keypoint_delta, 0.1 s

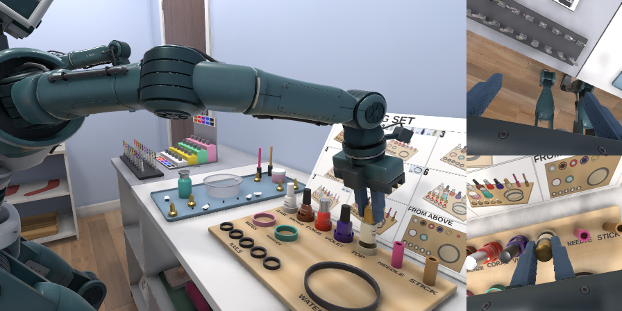R 261 238 506, 25 96 16, 51 1 -86, 20. L -410 72 1093, 0 100 0, 67 0 -74, 110. Base. Camera 335, 0 23 97, 100 1 0

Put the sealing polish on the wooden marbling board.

R501510500509500483490500515 L500500500 B500500500
